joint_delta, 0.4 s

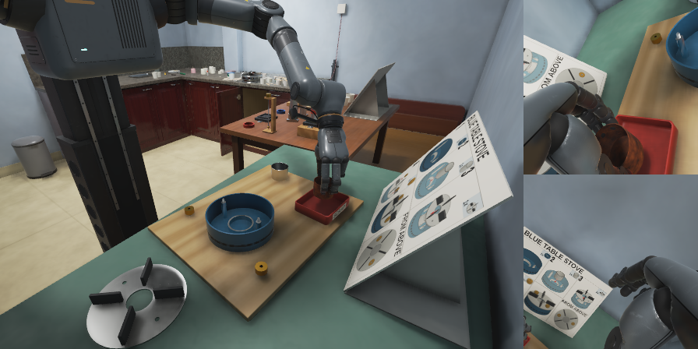R joints 111 35 -66 66 -103 90 -126, 598 69 558, 0 0 -100, 100 0 0, 96, tips 17 -13 122, 29 106 123, 6 107 125, -18 107 121. L joints 65 57 -89 85 97 -26 -19, 630 176 91, 0 1 -100, -60 80 1, 47, tips 17 -14 124, 26 -77 125, 6 -78 125, -13 -42 57. Torso joints 781. Camera 823 -386 424, -50 73 -47, 83 56 -1

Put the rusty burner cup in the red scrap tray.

R500500500501500500501500 L469463507454501514473485t500489499i500505499m500506499r500501500
